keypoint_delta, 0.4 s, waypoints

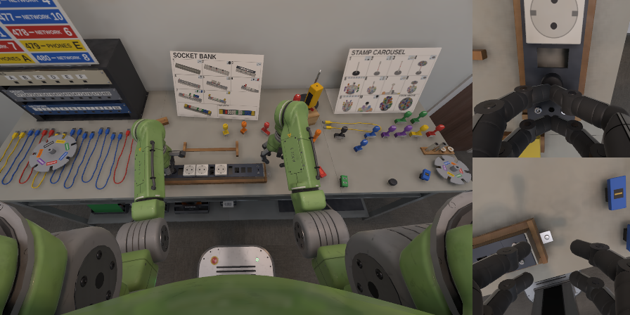R 152 672 375, 0 100 1, 97 0 -26, 39, tips 18 -28 146, 18 27 147, -18 27 147, -18 -28 147. L -283 730 361, -8 100 1, 2 1 -100, 0, tips 18 3 142, 18 -5 143, -18 -4 144, -18 5 145. Base. Camera 798, 0 87 49, 100 0 0

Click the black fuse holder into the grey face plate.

R500500502504500497495500500t500501500i500500500m500500500r500500500 L502514498496500498496501498t500469478i500545463m500547458r500453459 B500500500
